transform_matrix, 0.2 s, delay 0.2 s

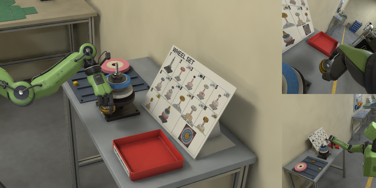R 490 -585 103, 10 -3 -99, -31 -95 0, 34, tips 16 13 124, 15 80 125, 6 45 62, -10 43 55. Base. Camera -338 -1612 930, 61 62 -50, 72 -70 2
matrix: 0.946 -0.309 0.099 0.490 -0.308 -0.951 -0.031 -0.585 0.103 -0.001 -0.995 0.103; gripper: 0.034; thumb: 0.016 0.013 0.124; index: 0.015 0.080 0.125; middle: 0.006 0.045 0.062; ring: -0.010 0.043 0.055
base: 0.000 0.000 0.000

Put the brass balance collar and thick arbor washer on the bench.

matrix: 0.876 -0.474 0.091 0.464 -0.472 -0.880 -0.047 -0.600 0.102 -0.002 -0.995 0.038; gripper: 0.019; thumb: 0.018 0.035 0.120; index: 0.017 0.057 0.121; middle: 0.006 0.044 0.063
